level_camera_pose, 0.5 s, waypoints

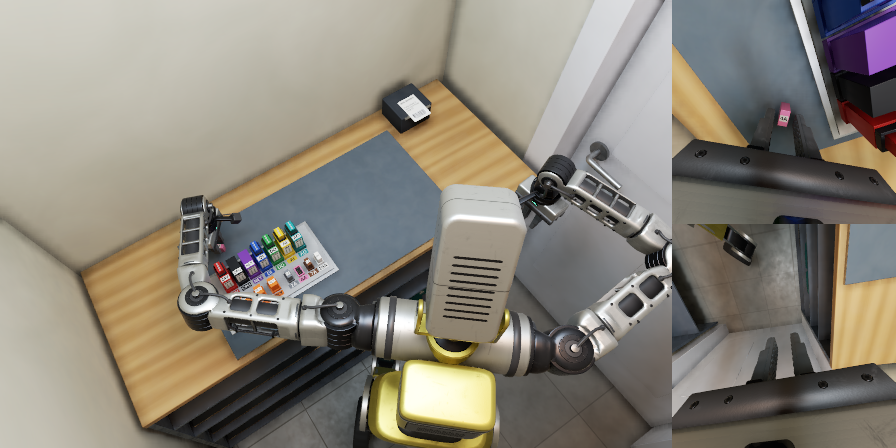R 416 1116 603, 0 100 0, -60 0 80, 20. L -420 1252 625, 0 100 0, -9 0 -100, 27. Base. Camera 1301, -6 88 48, 100 6 0
R604779401500600500440500580020 L395813406500600500491500400027 B500500500

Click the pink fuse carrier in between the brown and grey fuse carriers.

R604779401500600500439500579020 L395815406500600500493500400027
